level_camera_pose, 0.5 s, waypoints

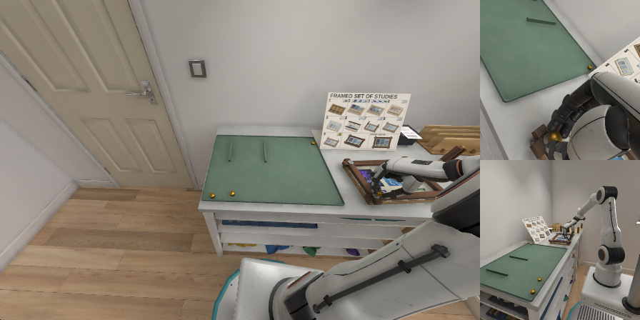R 550 528 353, -1 100 -2, -47 1 88, 11, tips 21 48 177, 34 79 178, 9 82 178, -14 61 79, -31 60 72. Base. Camera 609, 0 71 71, 100 0 0
R638632338499600498453501588011t500500500i500500500m500500500r500500500l500500500 B500500500

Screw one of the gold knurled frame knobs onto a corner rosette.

R637632337499600499453500589000t502517495i498492497m500492497r500499500l501500500
